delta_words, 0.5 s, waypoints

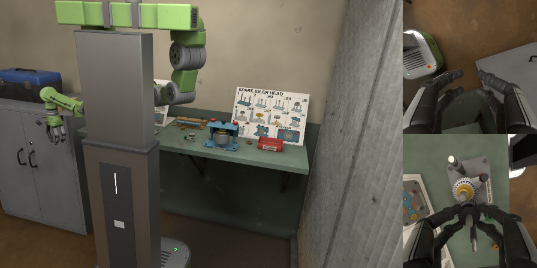R -347 524 1550, 0 100 0, -44 0 -90, 28, tips 19 -22 145, 18 21 145, -18 20 144, -18 -22 145. L -766 638 1407, 0 100 0, -80 0 59, 24, tips 19 20 146, 18 -20 147, -18 -20 147, -18 19 147. Base. Camera 626, 2 37 93, 100 -4 0

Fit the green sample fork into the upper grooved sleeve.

R right 4 up 44 near 1 close 1t499500502i500501501m500502502r500500502 L tipaway 0 close 1t499500500i500500500m500500500r500500500 B500500500
